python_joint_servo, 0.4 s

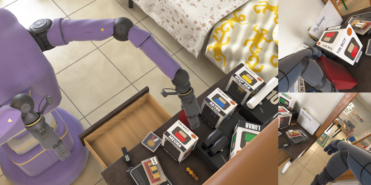R joints 116 7 -85 101 71 -96 92, 476 45 1088, 0 0 -100, 100 0 0, 83, tips 17 -11 104, 26 92 107, 7 92 107. L joints -63 128 37 55 136 -31 -35, 642 548 909, 3 16 -99, -97 24 1, 83, tips 17 11 104, 26 -92 106, 7 -92 106. Torso joints 290. Camera 952 11 2162, -37 31 -87, 64 77 1
right.servo_j([2.017, 0.115, -1.477, 1.755, 1.243, -1.682, 1.606])
right.gripper.move(0.083)
right.move_thumb(0.017, -0.011, 0.104)
right.move_index(0.026, 0.092, 0.107)
right.move_middle(0.007, 0.092, 0.107)
left.servo_j([-1.106, 2.237, 0.648, 0.953, 2.380, -0.547, -0.619])
left.gripper.move(0.083)
left.move_thumb(0.017, 0.011, 0.104)
left.move_index(0.026, -0.092, 0.106)
left.move_middle(0.007, -0.092, 0.106)
torso.move(0.290)

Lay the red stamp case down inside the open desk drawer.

right.servo_j([2.020, 0.115, -1.474, 1.757, 1.245, -1.684, 1.607])
left.servo_j([-0.784, 2.139, 0.384, 1.271, 2.245, -0.454, -0.390])
left.gripper.move(0.071)
left.move_thumb(0.017, -0.009, 0.108)
left.move_index(0.026, -0.076, 0.108)
left.move_middle(0.007, -0.084, 0.108)
torso.move(0.289)
